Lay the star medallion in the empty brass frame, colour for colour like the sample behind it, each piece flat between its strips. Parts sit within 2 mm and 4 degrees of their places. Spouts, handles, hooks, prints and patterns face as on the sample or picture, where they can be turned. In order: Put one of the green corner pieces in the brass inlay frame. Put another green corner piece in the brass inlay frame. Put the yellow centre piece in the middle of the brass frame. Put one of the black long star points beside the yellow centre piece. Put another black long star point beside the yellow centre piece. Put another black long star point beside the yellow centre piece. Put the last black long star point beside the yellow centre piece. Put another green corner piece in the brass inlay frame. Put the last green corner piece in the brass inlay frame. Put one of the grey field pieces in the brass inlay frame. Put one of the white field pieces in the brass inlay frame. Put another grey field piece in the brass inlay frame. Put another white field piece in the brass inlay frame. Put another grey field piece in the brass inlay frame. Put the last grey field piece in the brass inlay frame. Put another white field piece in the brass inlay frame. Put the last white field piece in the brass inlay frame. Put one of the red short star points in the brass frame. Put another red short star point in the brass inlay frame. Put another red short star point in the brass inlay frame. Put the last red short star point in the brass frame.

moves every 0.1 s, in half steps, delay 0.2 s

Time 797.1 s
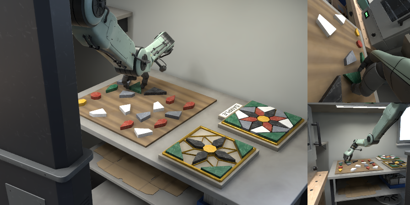C527 R479692664497594534400500490029t520521648i519588650m508552580r487549571e480626572

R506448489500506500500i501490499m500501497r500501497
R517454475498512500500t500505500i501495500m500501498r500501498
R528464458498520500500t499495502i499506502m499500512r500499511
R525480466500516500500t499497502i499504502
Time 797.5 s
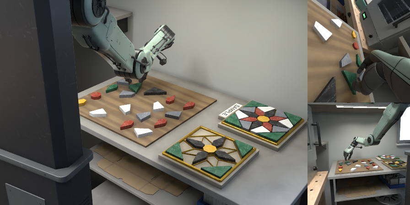C527 R480683662498594535400500494014t520532647i521577648m508553577r486550569e480630568

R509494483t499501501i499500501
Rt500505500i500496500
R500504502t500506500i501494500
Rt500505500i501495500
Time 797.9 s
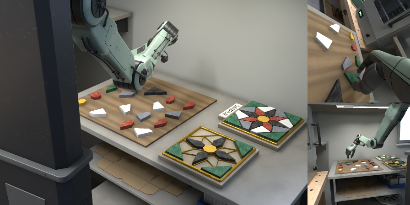C527 R484679656501594535400501502016t519531649i520579650m508552589r487549580e480635563

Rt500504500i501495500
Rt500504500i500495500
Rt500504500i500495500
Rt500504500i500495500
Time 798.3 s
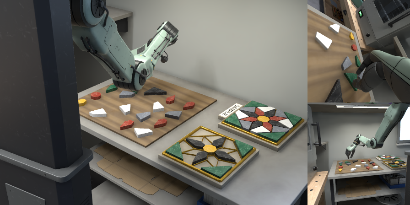C527 R484679657501594534400501502006t520537649i521573650m507552589r487549580e480634563

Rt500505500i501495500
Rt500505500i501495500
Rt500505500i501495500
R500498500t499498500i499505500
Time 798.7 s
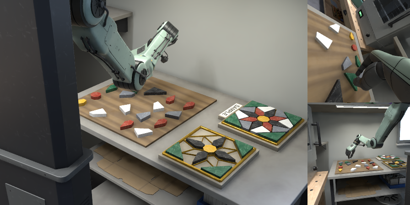C527 R484679657501594534400501502000t520542649i522568650m507552589r487549580e480634563

R500494500t499493500i498510500
R500490500500500502500t499489500i498513500
R500490500t500489500i498512500
R500492500t501489500i499512500
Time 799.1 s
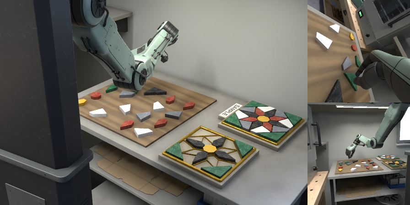C527 R484678657501594534400500502003t519540649i521572650m507552589r487549580e480634563

Rt501489500i499512500
R500498500t500488500i499512500
Rt500488500i500511500
Rt500489500i500510500
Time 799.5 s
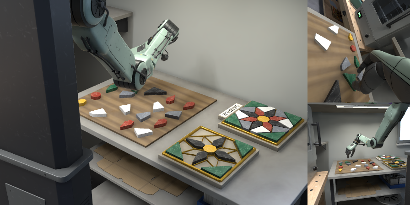C527 R484677657501594534400500502027t520525649i520588650m507553590r487549580e480634563

hold
hold
hold
hold
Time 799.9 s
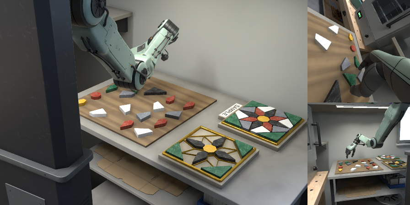C527 R484677657501594534400500502042t520514649i520598650m507553590r487549580e480634563

R497512506498504500500
R491524515494508501500
R483534527486516501500
R477536536482522501500
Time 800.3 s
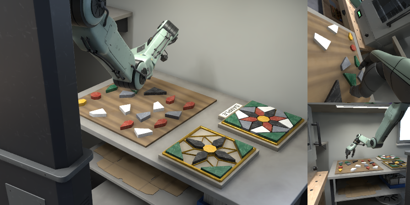C527 R483680658501595532400500505042t520514649i520598650m507552590r487549580e480633564

R477532534484522501500
R483522527487518502500
R491514517493512503500
R494506509498506502500
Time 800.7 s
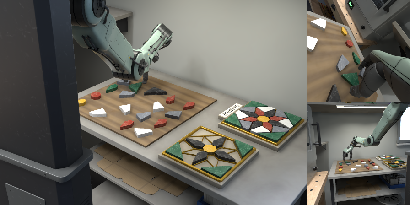C527 R478687665504598518402500522042t520514649i520598650m507552590r487549580e478627572

R497502504
R498502502500500500500
hold
hold
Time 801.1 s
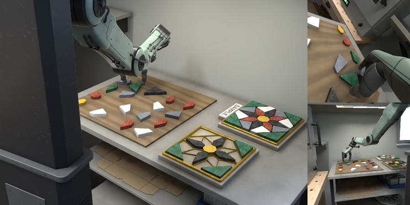C527 R478688666504598517403500523042t520514649i520598650m507552590r487549580e478626573

hold
R500512500t500504500i500499500
R500522500t500507500i500496500
R498522500
R500518500t500505500i500495500
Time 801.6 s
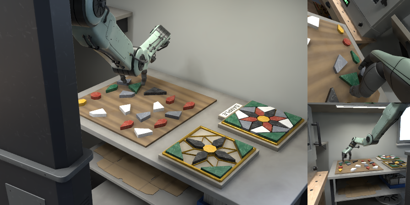C527 R477691666504598517403500523038t520517649i520597650m507552590r487549580e478626573

R500510498t500504500i500495500
Rt500499500i500494500
Rt500498500i500494500
Rt500500499i499498500
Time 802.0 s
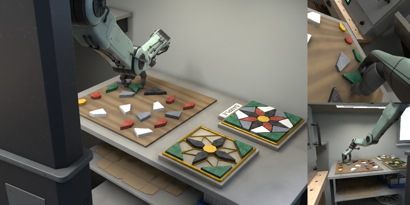C527 R478693666504598517403500523031t519521649i520592651m507552589r487549580e478626573

Rt500506499i500495499m500500499r500500499
Rt501510499i501492498m501500496r500500496
R500500500t500511499i501490498
Rm500500496r500500496
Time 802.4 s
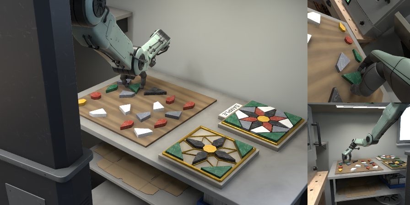C527 R477693666504598517403500523031t519521648i520589650m508552589r487549580e478626573

Rt501510499i501490499m500500496r500500497
Rm500500496r500500497
R500498500m500500496r500500497
R500486500i501489498m500500496r500501497
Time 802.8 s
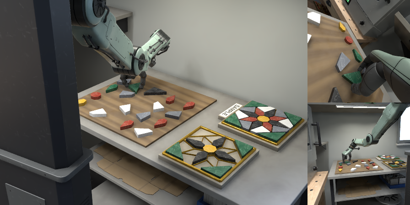C527 R477693666504598517403500523029t519522649i520589650m508552583r487549574e478626573

R500472500
R503456494500502500500t500510499m500500497r500501497
R508446487500506500500
R522450472500512500500m500501498r500501497
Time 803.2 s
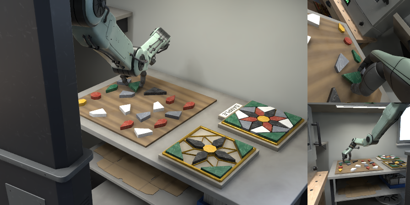C527 R478687665504598517403500524030t520521649i519588650m508552578r487550571e478627572

R534462451500518500500
R547476434500524500500
R556486421498528502500
R558496417498530502500
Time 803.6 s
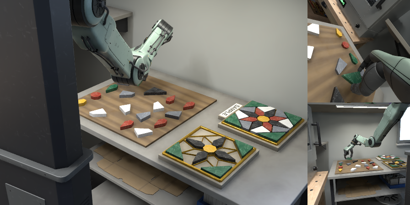C527 R483679658506598517406500534030t519521649i519588650m508553577r486551568e479636561

R560500418498532500500
R560502418498532500500
R558502417498532500500
R559502415498532500500
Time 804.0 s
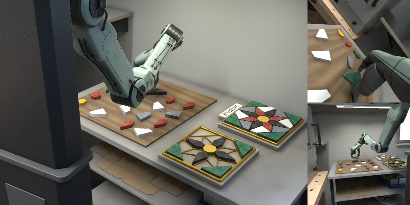C527 R496678639509598515416499555030t519521649i519588650m508553576r486551568e479646545

R558502417500532500500
R560502418500530500500
R560502418498530500500
R560500418498532500500
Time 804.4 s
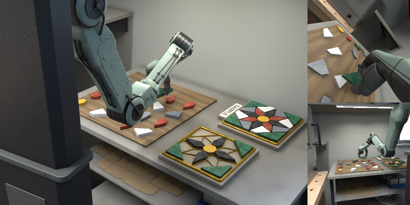C527 R511678619512598513434499575030t519521649i519588650m508553576r486551568e477653530

R560500420498532500500t500511498i502491498m500501499r500501499
R560504418498532500500
R558506417498532498500
R560510418498532498500
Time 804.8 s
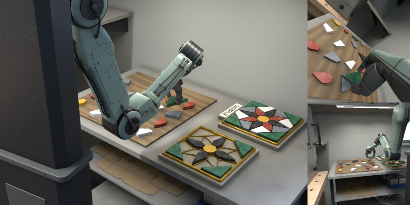C527 R522678603514599509452499587030t519521649i520588650m508554576r486551567e475656519

R560516420498530500500
R555520423498528500500
R552522430498526500500
R543520443498522500500
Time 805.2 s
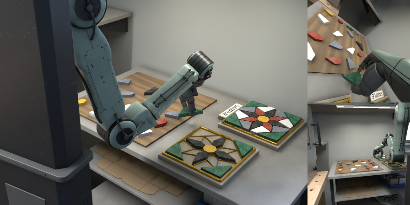C527 R536681584516599506474499596030t519522648i520588650m508554576r486552567e471658511

R532516457498518498500
R520514471498512498500
R511510484498506500500
R505504493
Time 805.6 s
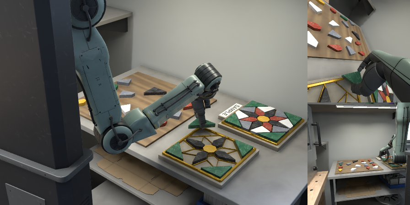C527 R544685573517599503489499599030t519522648i520588650m508554576r486552567e469658508

hold
hold
hold
hold
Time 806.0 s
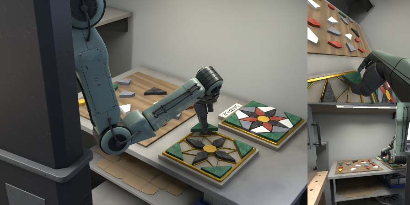C527 R545686571517599502490499600030t519522648i520588650m508554576r486552567e470658508

R500504502498502498500
R500510502
R500514502500502500500
R500514500
R498510500
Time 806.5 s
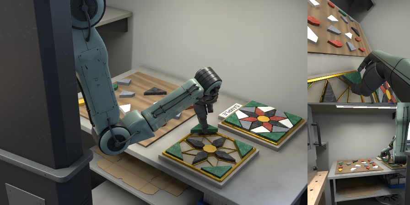C527 R545688571518598501492500600030t519522648i520588650m508554576r486552567e469659508

R498506500
hold
hold
R500500500
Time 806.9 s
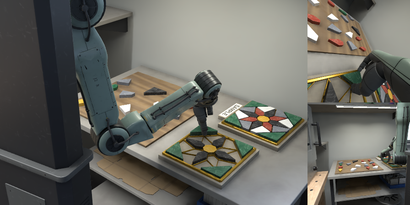C527 R545689571518598501492500600030t519522648i520588650m508554576r486552567e468659507

hold
Rt500508499i500493499
Rt500503500i500498500
Rt500499500i500501500
hold
Rt500499500i500501500
R500500500t500499500i500501500m500500501r500500501
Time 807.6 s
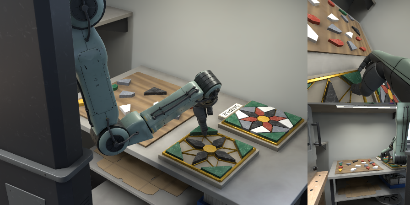C527 R545689571518598502492500600032t519520649i520589650m508554576r486552567e468659507

Rt500496500i500506500m500499506r500498506
Rt500493500i499509500m500499507
Rm500500507r500499506
Rm500500507r500499506
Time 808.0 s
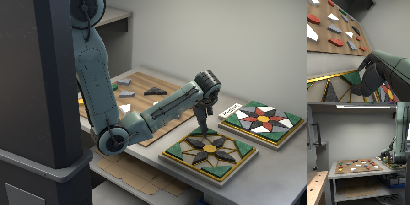C527 R545689571518598501492500600038t519517649i520595650m508553581r487550572e468659507

Rm500499506r500499506
Rm500499505r500499505
hold
hold
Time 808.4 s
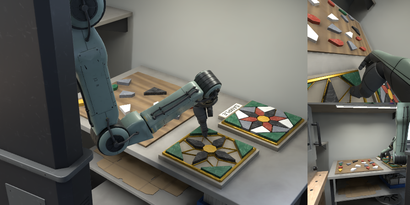C527 R545689571518598501492500600043t519513649i519599650m508553588r487549579e468659507

R500496500
R500488500
R500476500
R497464504500498500500
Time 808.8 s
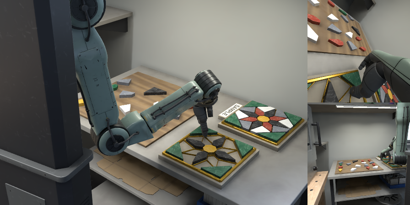C527 R545688571518598501492500600043t519513649i519599650m508553589r487549580e468659508

R492458513500496500500
R478460530500492500500
R464468550500486500500
R449480568500480500500
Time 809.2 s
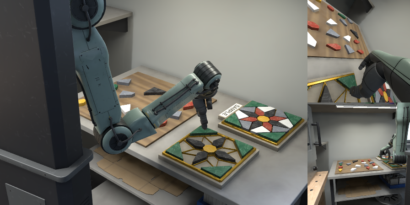C527 R541679576518598502487500599043t519513649i519599650m508553589r487549580e471658509

R440488580500476500500
R437494584502474502500
R437498586502474502500
R437500586502476500500
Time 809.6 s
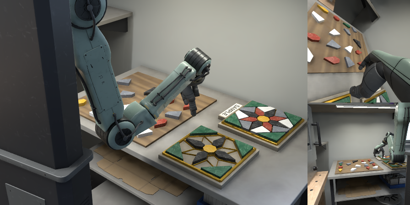C527 R530677591517598505472500596043t519513649i519599650m508553589r487549580e472657515

R437500586502476500500
R437500586502474502500
R437500586502474502500
R437500586502476500500
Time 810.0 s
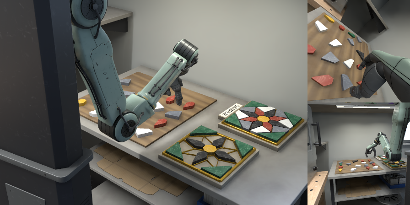C527 R514677613516598508452501588043t519513649i519599650m508553589r487549580e473655524

R437500584502476500500
R437500584502474502500
R437498586502474502500
R439498586502476500500
